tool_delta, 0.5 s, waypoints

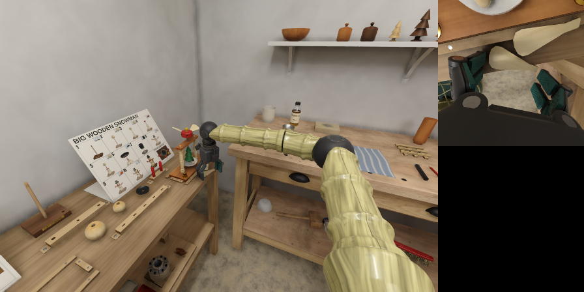R -47 583 792, -1 100 1, 80 0 61, 97. Base. Head -31 28. Camera 1414, 0 48 88, 100 0 0

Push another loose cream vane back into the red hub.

R500500500499499500460 B500500500 E500500
